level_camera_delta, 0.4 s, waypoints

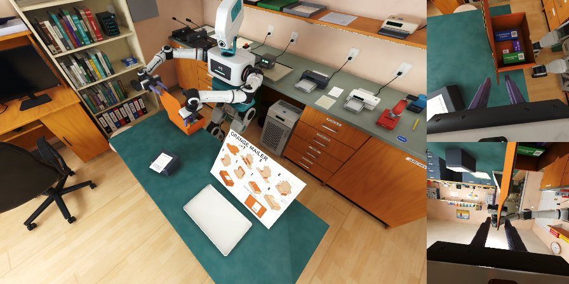R -331 650 969, 68 0 -74, 73 -4 68, 40. L -165 756 795, -22 93 29, 74 -4 67, 40. Base. Camera 920, -1 77 64, 100 2 0

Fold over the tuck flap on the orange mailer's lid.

R507500493500500500461 L500500500500500500460 B500500500
